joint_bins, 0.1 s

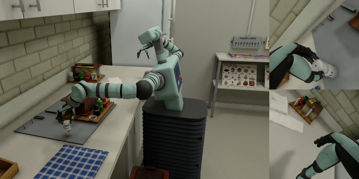R joints -30 83 87 133 137 -111 70, 327 -392 193, 0 0 -100, 100 0 0, 81, tips 13 -10 103, 18 89 104, 3 90 105. L joints 123 124 -112 92 113 -61 25, 454 619 92, 0 0 -100, -96 -28 0, 27, tips 13 -20 104, 21 -59 105, 5 -59 105. Torso joints 147. Base. Camera -150 1392 640, 28 -88 -38, -95 -30 -1

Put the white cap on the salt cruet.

128 128 128 128 128 128 128 255 128 128 128 128 128 128 128 128 128 127 128 128 129 126 128 129 38 128 130 129 128 127 129 128 127 129 128 128 128 128
